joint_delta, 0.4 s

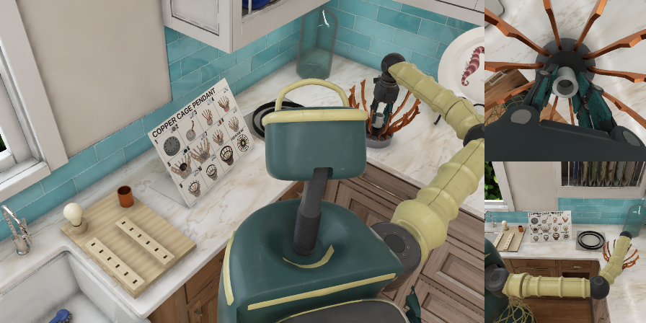R joints 100 63 78 71 -85 -89 23, 817 -638 110, 0 0 -100, -26 -97 0, 36. Torso joints 672. Base. Camera -445 258 1143, 72 -19 -66, -24 -97 1

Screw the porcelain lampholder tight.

R500499499499501500983491 B500500500
